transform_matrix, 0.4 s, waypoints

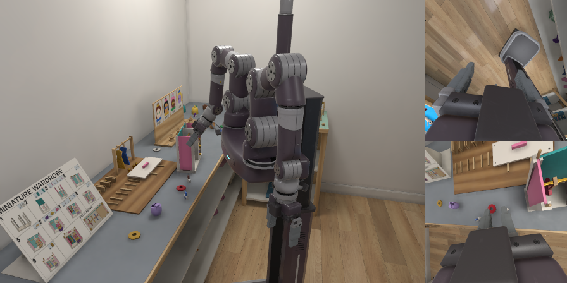R 253 -386 216, 59 3 -81, -27 -93 -24, 24. L 43 375 212, 0 -1 -100, 33 -94 1, 94. Base. Camera 388 1180 867, -15 -91 -38, -99 16 -1
right matrix: 0.760 -0.273 0.590 0.253 -0.361 -0.932 0.034 -0.386 0.541 -0.239 -0.806 0.216; gripper: 0.024
left matrix: 0.943 0.334 0.002 0.043 0.334 -0.943 -0.005 0.375 0.000 0.006 -1.000 0.212; gripper: 0.094
base: 0.000 0.000 0.000

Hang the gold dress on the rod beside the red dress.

right matrix: 0.805 -0.333 0.490 0.397 -0.364 -0.931 -0.034 -0.413 0.468 -0.151 -0.871 0.183
left matrix: 0.943 0.334 0.001 0.044 0.334 -0.943 -0.006 0.375 -0.001 0.006 -1.000 0.212
